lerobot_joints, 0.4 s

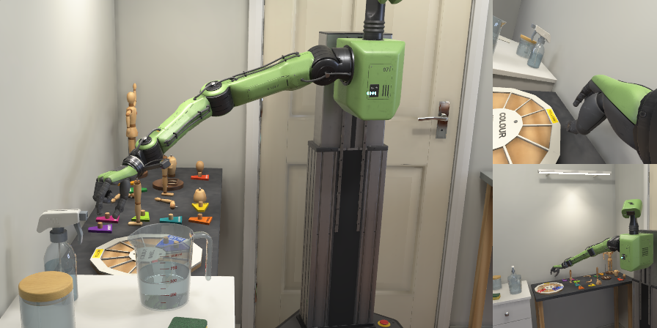R joints -22 73 45 3 103, 346 -820 102, 39 -24 -89, 53 -74 43, 22, tips 15 22 124, 15 73 126, 6 43 74, -10 40 66. Torso joints 715. Base. Camera 1896 -750 651, -95 18 -26, 18 98 2
{"j1.pos": -21.6, "j2.pos": 73.1, "j3.pos": 45.1, "j4.pos": 3.4, "j5.pos": 103.0, "grip.pos": 22, "thumb_x.pos": 14.8, "thumb_y.pos": 21.5, "thumb_z.pos": 124.4, "index_x.pos": 15.0, "index_y.pos": 72.7, "index_z.pos": 125.8, "middle_x.pos": 6.1, "middle_y.pos": 43.3, "middle_z.pos": 74.2, "ring_x.pos": -9.9, "ring_y.pos": 40.0, "ring_z.pos": 65.8, "t1.pos": 715.0, "forward.pos": 0.0, "left.pos": 0.0, "turn_left.pos": 0.0}

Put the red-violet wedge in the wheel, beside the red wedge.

{"j1.pos": -21.3, "j2.pos": 73.0, "j3.pos": 45.5, "j4.pos": 2.9, "j5.pos": 102.7, "grip.pos": 22, "thumb_x.pos": 14.9, "thumb_y.pos": 21.6, "thumb_z.pos": 124.4, "index_x.pos": 14.9, "index_y.pos": 72.2, "index_z.pos": 125.7, "middle_x.pos": 6.0, "middle_y.pos": 43.5, "middle_z.pos": 74.5, "ring_x.pos": -9.9, "ring_y.pos": 40.0, "ring_z.pos": 65.9, "t1.pos": 715.0, "forward.pos": 0.1, "left.pos": 0.0, "turn_left.pos": -6.2}
